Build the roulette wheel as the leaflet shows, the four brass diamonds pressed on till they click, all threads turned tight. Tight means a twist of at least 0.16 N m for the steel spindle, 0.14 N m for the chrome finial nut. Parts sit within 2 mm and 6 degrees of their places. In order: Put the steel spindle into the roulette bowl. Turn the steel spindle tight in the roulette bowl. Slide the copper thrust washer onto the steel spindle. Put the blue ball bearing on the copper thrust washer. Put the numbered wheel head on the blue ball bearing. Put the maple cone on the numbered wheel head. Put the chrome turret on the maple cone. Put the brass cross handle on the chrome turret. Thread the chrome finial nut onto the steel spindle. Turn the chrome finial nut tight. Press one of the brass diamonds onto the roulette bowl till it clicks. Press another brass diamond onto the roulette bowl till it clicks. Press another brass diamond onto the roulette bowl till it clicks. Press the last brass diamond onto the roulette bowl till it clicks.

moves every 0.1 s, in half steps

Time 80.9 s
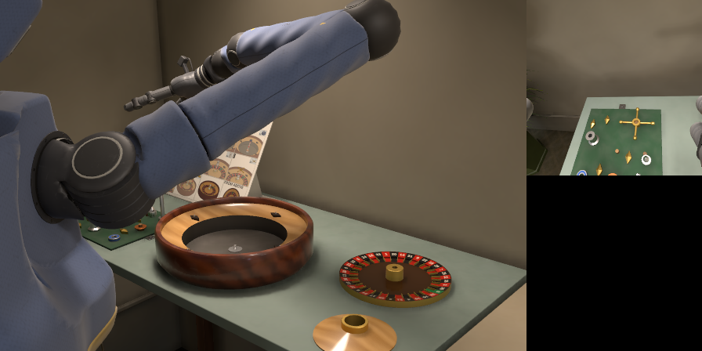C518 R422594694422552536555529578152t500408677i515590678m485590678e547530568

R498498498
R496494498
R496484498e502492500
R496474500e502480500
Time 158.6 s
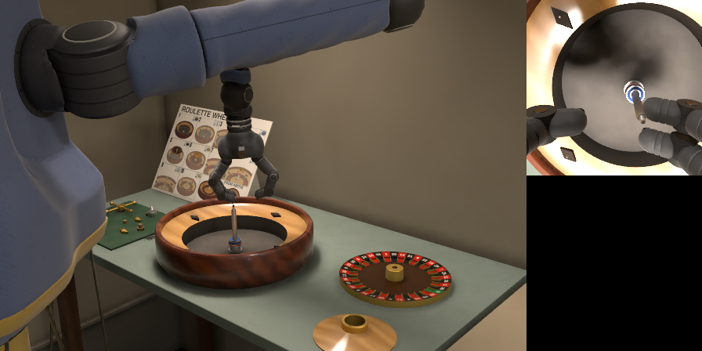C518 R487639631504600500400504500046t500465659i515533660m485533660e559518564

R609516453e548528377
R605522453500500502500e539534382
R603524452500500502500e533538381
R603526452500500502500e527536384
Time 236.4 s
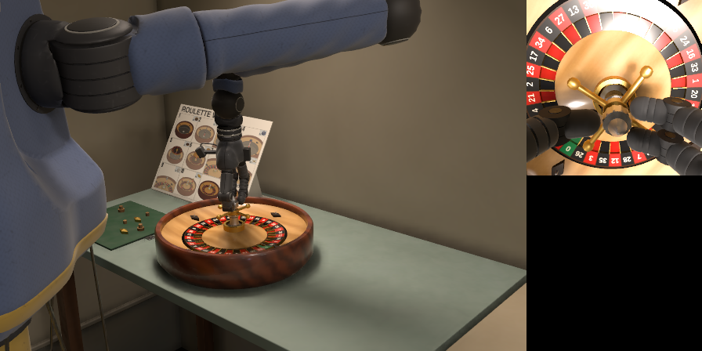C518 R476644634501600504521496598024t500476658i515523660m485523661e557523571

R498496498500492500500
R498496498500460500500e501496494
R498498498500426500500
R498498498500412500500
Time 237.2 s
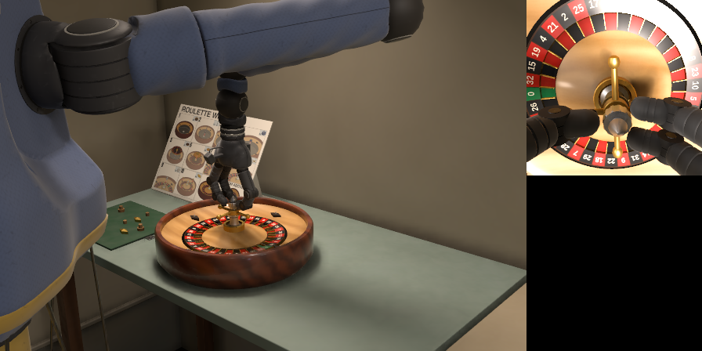C518 R477644634497600503430496571025t500476658i515523660m485523661e558522569

R498498500500408498500
R498496500498408500500
R498496500498408500500e498494504
R498498502500406500500
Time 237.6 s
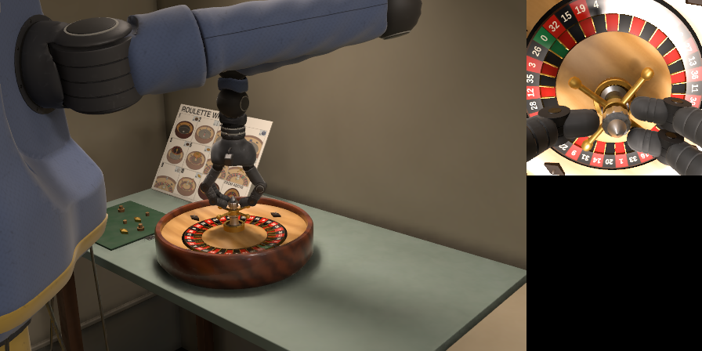C518 R477644635497600500400497508025t500476658i515523660m485523661e556520571

R496496501500406500500e495490507
R496496500500406500500
R496498500500406500500e495490507
R496498500500406500500
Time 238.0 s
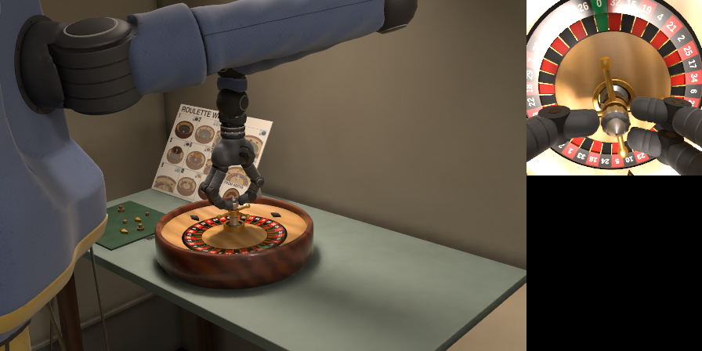C518 R477644635498600498420497440025t500476658i515523660m485523661e555517573

R496496500500408500500
R496496500500406500500e490488513
R496498500500404498500
R496496500500404498500
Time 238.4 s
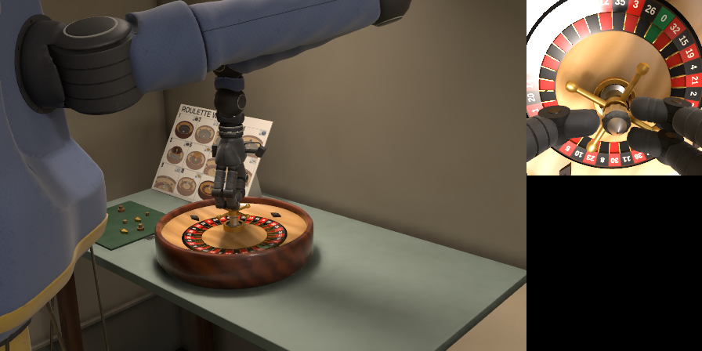C518 R476644635500600497480497402025t500476658i515523660m485523661e553514576

R496498498498404500500e495490507
R496498498500402500500
R496496498500402500500e498490502
R496496498500404500500
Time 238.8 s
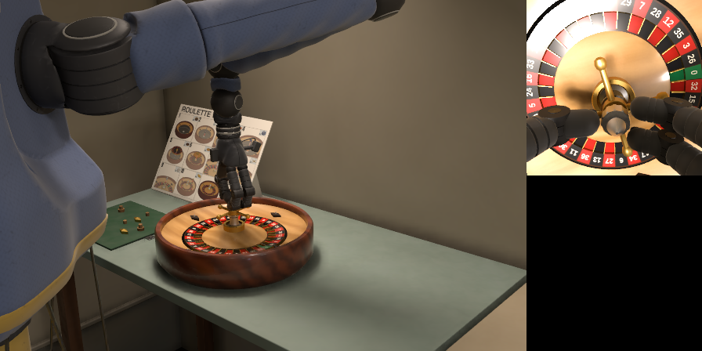C518 R476644635502600497552497415025t500476658i515523660m485523661e551512578

R496496498500404500500e496488501
R496498498500404500500
R496496498500406500500
R499498496498406500500e500496498
